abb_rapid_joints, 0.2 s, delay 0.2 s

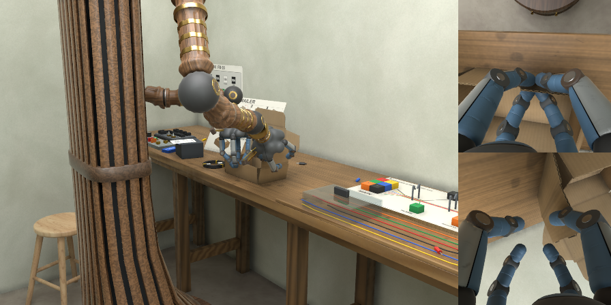R joints -63 -40 28 111 3 -23 4, 498 -148 123, 70 40 -60, 38 50 78, 49, tips 0 -35 179, 44 0 182, 0 34 179, -35 0 179. L joints -83 -14 53 100 22 -88 -10, 445 69 56, -5 -18 -98, -75 65 -8, 3, tips 0 14 178, 14 2 176, 1 -8 178, -9 1 178. Torso joints 628. Base. Camera -645 -1663 594, 51 83 -23, 85 -52 -1
T_ROB_R: MoveAbsJ [-63.5,-39.8,27.7,110.6,3.2,-22.5,3.6], vmax, fine, tool0;
T_ROB_R: g_MoveTo 49.4;
T_ROB_R: Set_thumb [0.0,-34.8,178.6];
T_ROB_R: Set_index [44.2,-0.3,182.1];
T_ROB_R: Set_middle [-0.1,34.2,179.0];
T_ROB_R: Set_ring [-34.5,0.3,179.0];
T_ROB_L: MoveAbsJ [-83.0,-14.2,52.6,99.9,21.5,-88.3,-9.9], vmax, fine, tool0;
T_ROB_L: g_MoveTo 3.3;
T_ROB_L: Set_thumb [0.0,14.5,177.6];
T_ROB_L: Set_index [13.7,1.9,176.3];
T_ROB_L: Set_middle [0.6,-8.5,177.5];
T_ROB_L: Set_ring [-9.1,1.3,177.8];
Set_torso [628.1];
Set_base [0.0,0.0,0.0];

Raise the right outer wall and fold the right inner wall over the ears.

T_ROB_R: MoveAbsJ [-81.0,-42.9,39.8,110.1,30.7,-30.1,-8.4], vmax, fine, tool0;
T_ROB_R: g_MoveTo 49.8;
T_ROB_R: Set_thumb [0.0,-35.1,179.1];
T_ROB_R: Set_index [39.0,0.7,180.0];
T_ROB_R: Set_middle [-0.1,34.7,179.2];
T_ROB_R: Set_ring [-35.0,0.3,179.1];
T_ROB_L: MoveAbsJ [-83.0,-14.1,52.6,99.2,21.7,-88.1,-10.2], vmax, fine, tool0;
T_ROB_L: g_MoveTo 0.0;
T_ROB_L: Set_thumb [-4.0,-3.7,166.4];
T_ROB_L: Set_index [0.7,-11.4,168.2];
T_ROB_L: Set_middle [-2.4,26.5,148.6];
T_ROB_L: Set_ring [27.0,11.7,147.7];
Set_base [0.0,-0.1,0.0];
